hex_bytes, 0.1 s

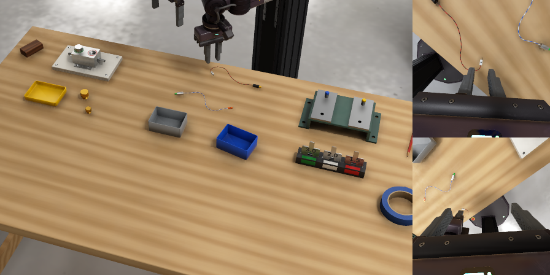R -109 1074 1560, 0 100 0, -64 0 77, 110. L 30 1238 1553, 0 100 0, -91 -1 -42, 24. Camera 1305, 1 72 70, 100 -1 0

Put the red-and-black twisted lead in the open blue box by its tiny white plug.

8008008008008008000008007FF8368017FF80FC66
